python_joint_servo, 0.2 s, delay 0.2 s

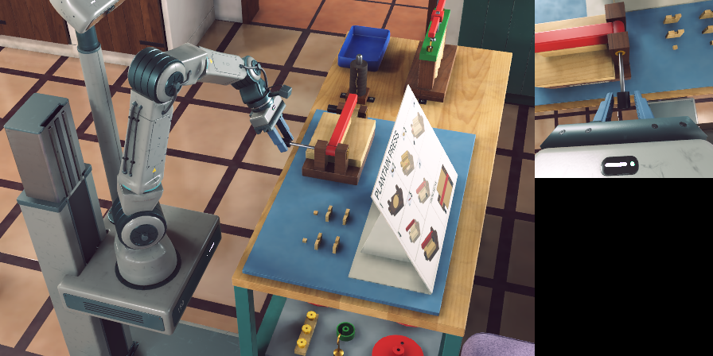R joints -37 10 36 117 -42 54 99, 308 370 101, 47 -1 -88, -3 -100 0, 36. Torso joints 351. Base. Camera 814 -1171 1398, -26 71 -66, 95 31 -4
arm.servo_j([-0.639, 0.176, 0.625, 2.050, -0.740, 0.936, 1.725])
arm.gripper.move(0.036)
torso.move(0.351)
base.move(0.000, 0.000, 0.000)

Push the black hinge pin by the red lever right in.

arm.servo_j([-0.625, 0.138, 0.639, 2.046, -0.692, 0.937, 1.649])
arm.gripper.move(0.106)
